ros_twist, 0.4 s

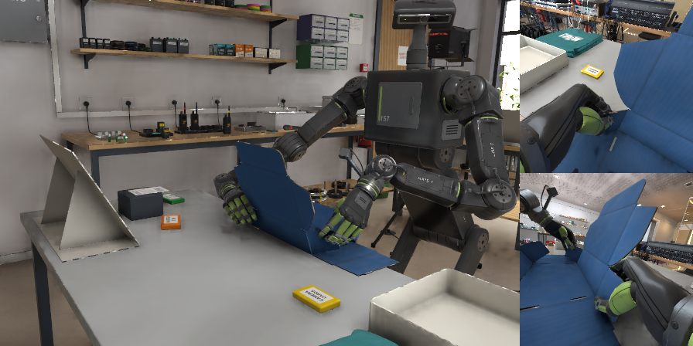R 569 -129 806, -12 73 -67, 59 60 54, 45, tips 20 23 123, 21 83 126, 4 84 125, -12 85 122, -28 87 109. L 552 152 846, 42 -48 -77, -71 -70 5, 0, tips 16 -40 124, 21 -52 126, 2 -50 125, -13 -48 122, -27 -49 110. Base. Camera 1286 893 1202, -57 -80 -20, -81 58 1

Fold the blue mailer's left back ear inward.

right_twist: {linear: {x: -0.001, y: -0.001, z: 0.000}, angular: {x: 0.00, y: 0.00, z: 0.00}}
right_gripper: {position: 0.058}
right_thumb: {thumb_x: 0.000, thumb_y: 0.000, thumb_z: 0.000}
right_index: {index_x: 0.000, index_y: 0.000, index_z: 0.000}
right_middle: {middle_x: 0.000, middle_y: 0.000, middle_z: 0.000}
right_ring: {ring_x: 0.000, ring_y: 0.000, ring_z: 0.000}
right_little: {little_x: 0.000, little_y: 0.000, little_z: 0.000}
left_twist: {linear: {x: -0.015, y: -0.022, z: 0.001}, angular: {x: 0.18, y: 0.17, z: 0.65}}
left_gripper: {position: 0.000}
left_thumb: {thumb_x: -0.004, thumb_y: -0.001, thumb_z: 0.000}
left_index: {index_x: 0.000, index_y: 0.000, index_z: 0.000}
left_middle: {middle_x: 0.000, middle_y: 0.000, middle_z: 0.000}
left_ring: {ring_x: 0.000, ring_y: 0.004, ring_z: 0.000}
left_little: {little_x: 0.000, little_y: 0.000, little_z: 0.000}
cmd_vel: {linear: {x: 0.000, y: 0.000}, angular: {z: 0.000}}
